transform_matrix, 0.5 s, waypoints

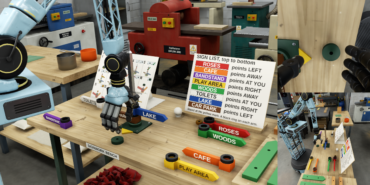R 493 57 89, -2 4 -100, -94 -35 0, 84, tips 0 -54 176, 30 52 178, 0 53 178, -30 53 178. Base. Camera -79 -1100 711, 47 81 -36, 85 -53 -7
matrix: 0.349 -0.937 -0.016 0.493 -0.936 -0.350 0.039 0.057 -0.042 0.002 -0.999 0.089; gripper: 0.084; thumb: 0.000 -0.054 0.176; index: 0.030 0.052 0.178; middle: 0.000 0.053 0.178; ring: -0.030 0.053 0.178
base: 0.000 0.000 0.000

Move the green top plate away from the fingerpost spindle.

matrix: 0.341 -0.940 0.000 0.468 -0.940 -0.341 -0.007 0.059 0.006 0.002 -1.000 0.045; thumb: 0.000 -0.053 0.176; middle: 0.000 0.051 0.178; ring: -0.030 0.051 0.178
